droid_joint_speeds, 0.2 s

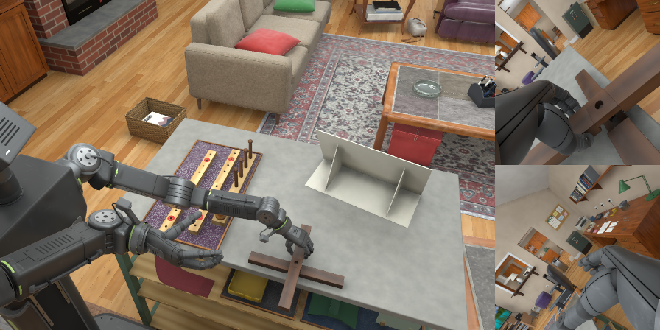R joints 139 24 -117 117 -144 64 26, 560 22 537, 68 73 -1, 72 -68 -15, 81, tips 13 -10 103, 18 89 104, 3 90 105, -11 90 102, -24 88 86. L joints 47 26 -17 46 36 -47 -9, 698 373 50, 11 0 -99, -99 1 -11, 31, tips 13 -18 104, 17 -61 105, 3 -61 105, -11 -61 102, -24 -58 92. Torso joints 811. Base. Camera 797 -399 1165, -25 69 -68, 94 33 -1

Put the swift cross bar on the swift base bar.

[0.00, 0.00, 0.00, 0.00, 0.00, 0.00, 0.00, 0.00, 0.000, 0.000, 0.000, 0.000, 0.000, 0.000, 0.000, 0.000, 0.000, 0.000, 0.000, 0.000, 0.000, 0.000, 0.000, -0.04, -0.04, -0.10, 0.06, -0.31, 0.05, 0.20, 0.80, 0.000, 0.000, 0.000, 0.000, 0.000, 0.000, 0.000, 0.000, 0.000, 0.000, 0.000, 0.000, 0.000, 0.000, 0.000, 0.000, 0.000, 0.000, 0.00]
